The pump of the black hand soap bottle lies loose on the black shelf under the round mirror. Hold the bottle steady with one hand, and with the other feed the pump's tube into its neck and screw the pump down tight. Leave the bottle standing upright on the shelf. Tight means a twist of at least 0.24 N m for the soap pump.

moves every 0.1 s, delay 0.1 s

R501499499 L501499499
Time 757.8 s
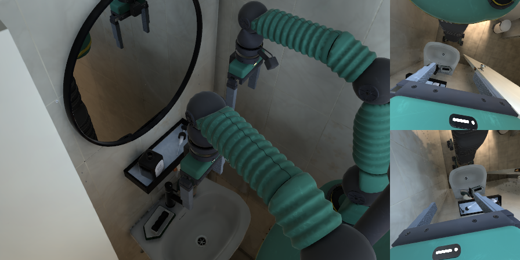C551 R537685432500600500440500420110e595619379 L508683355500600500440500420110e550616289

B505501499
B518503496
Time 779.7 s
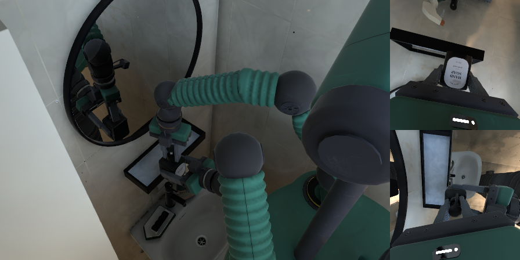C551 R485723406499600500594501466028e555628380 L483736407428542556438499421065e524633343

R500499499500553500500
R500499499500552501500e495502490
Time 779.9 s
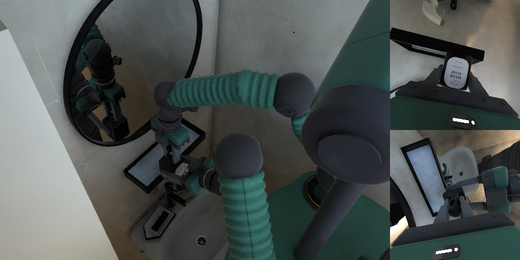C551 R485724406499600500567500425028e555629379 L483736407428542556438499421065e524633343

R500499499499552501500
R500499499499552501500
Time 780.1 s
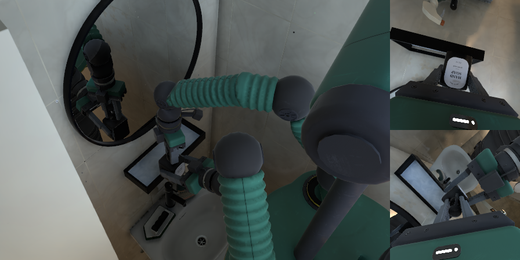C551 R485724406499600500534500406028e554629377 L483736407428542556438499421065e524633343

R500499499500552500500 L503498498501500500500
R500499500500552500500
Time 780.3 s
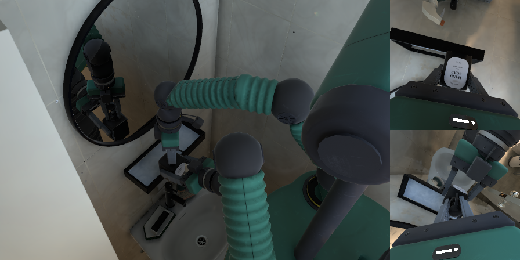C551 R485724405499600500496500400028e553629375 L483736407428542556438499421065e524633343

R499499500499552501500
R499499500499553501500e494504489 L502497498
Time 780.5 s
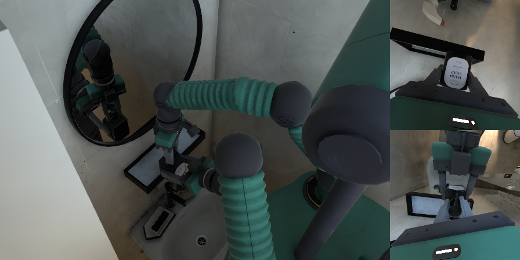C551 R485724405500600500458500409028e553630373 L483736407429542556438500421065e524633343

R500499500500553501500
R500499500500552501500
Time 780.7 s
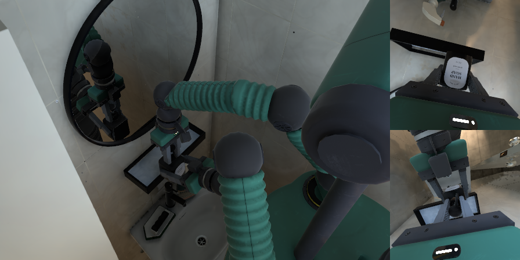C551 R485724405500600499427499432028e551630371 L483736407429543556438499421065e524633343

R500499500500552501500
R500499501500552501500
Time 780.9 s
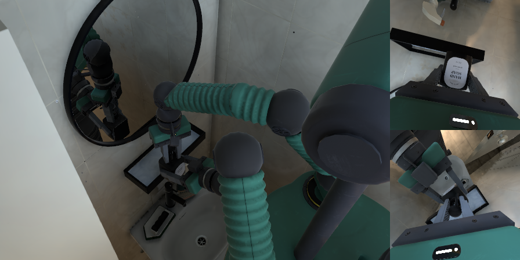C551 R485724405499600500406499465028e551631369 L483736407429542556438499421065e524633343

R500499501500552501500
R501499501500553501500e497503496
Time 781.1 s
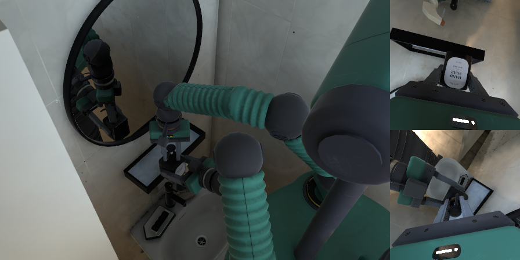C551 R485724405499600500400499502028e550632367 L483736407429542556438499421065e524633343

R501499500500553501500e499501501
R501499501500552501500e499500502
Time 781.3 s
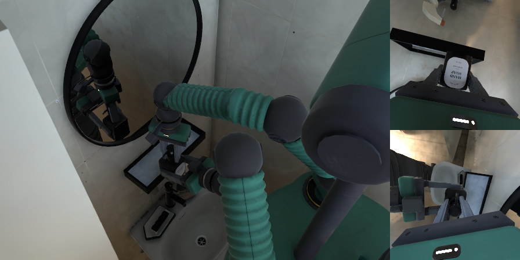C551 R485724405499600500409499541028e549632365 L483736407429542556438499422065e524633343

R501499501500552500500e499501501
R501499501500552500500e499500502
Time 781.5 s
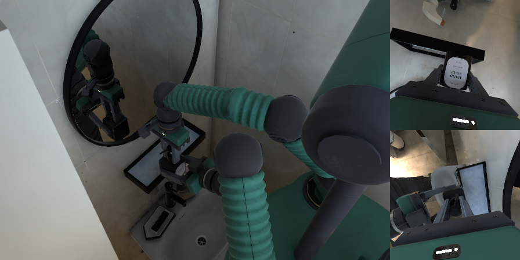C551 R485724405499600500431500572028e549632366 L483736407429542556438499422065e524633343

R501500500500552501500
R501499500500550501500e499501500
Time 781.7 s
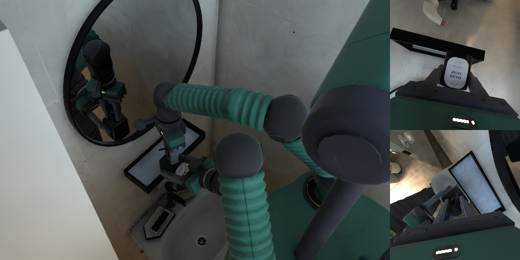C551 R485724405499600500463500593028e549632366 L483736407429542556438499422065e524633343

R502499500500542500500
R502499500500531500540e500500503
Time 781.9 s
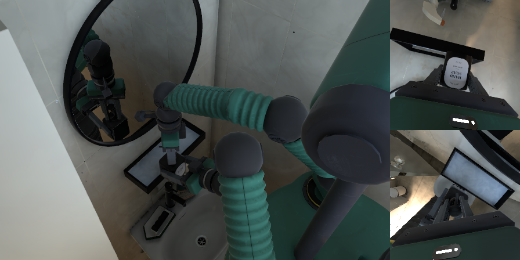C551 R485724405499600500497500600028e549632365 L483736407429542556438500421065e524634343

R501499500500518500540
R501499499500509501540
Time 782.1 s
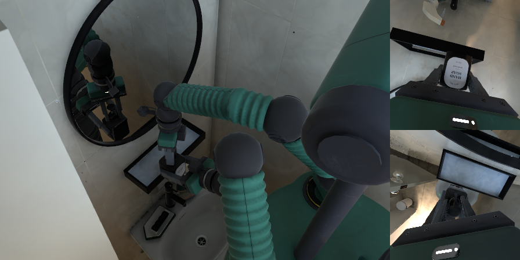C551 R485724406499600500517500598040e549632366 L483736407428542556438500421065e524633343

R501499498500503501540
hold
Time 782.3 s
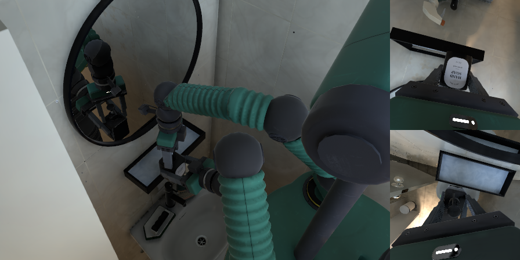C551 R485724406499600500522500598062e549632366 L483736407429542556438500421065e524633343

hold
hold
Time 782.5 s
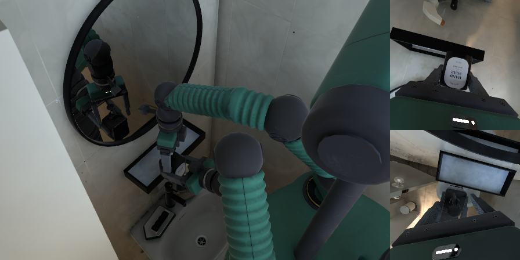C551 R485724406498600500522501598088e549632366 L483736407428542556438500421065e524633343

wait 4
R502498499 L502498499
hold
L502498499
hold
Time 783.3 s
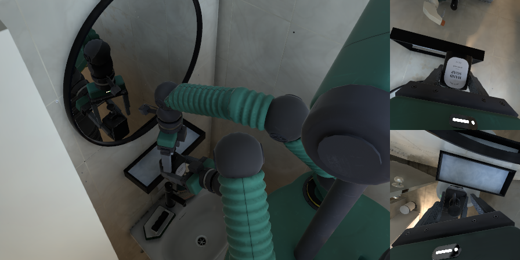C551 R485724406498600500522501598088e550632366 L483736407429542556438500421065e524633343

hold
R502498498501488499500
R502497498501475499500
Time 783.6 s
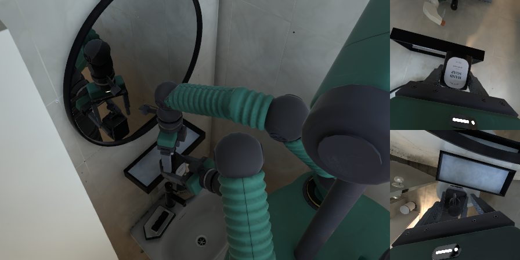C551 R485724406498600500520500598088e550632366 L483736407429542556438500421065e524633343

R502497498501463499500
R502498499500454500500
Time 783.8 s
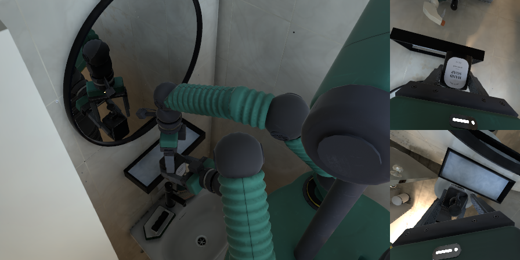C551 R485724405499600501497499600088e550632366 L483736407429542556438500421065e524633343

R501498499500449500500
R501498500501448500500
